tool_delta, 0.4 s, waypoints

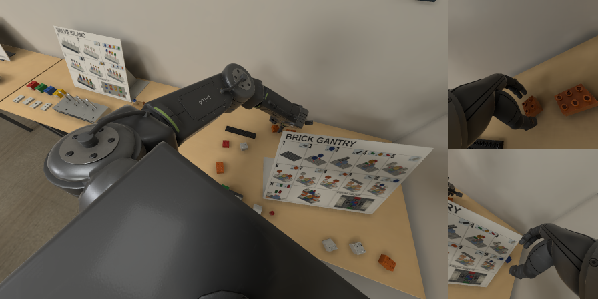R 524 293 110, 0 100 0, 46 0 89, 44, tips 13 11 105, 20 68 105, 6 68 106, -8 34 56, -17 33 50. L 263 601 460, 0 100 0, 11 0 -99, 47, tips 12 -9 105, 20 -68 105, 5 -69 105, -8 -34 55, -18 -33 50. Base. Camera 1417, 0 88 48, 100 0 0

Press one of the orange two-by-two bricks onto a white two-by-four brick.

R500499500500500500501t500500500i499500501m500500500r500500500l500500500 L498496518500500500488t500494500i500507500m500507500l501500500 B500500500
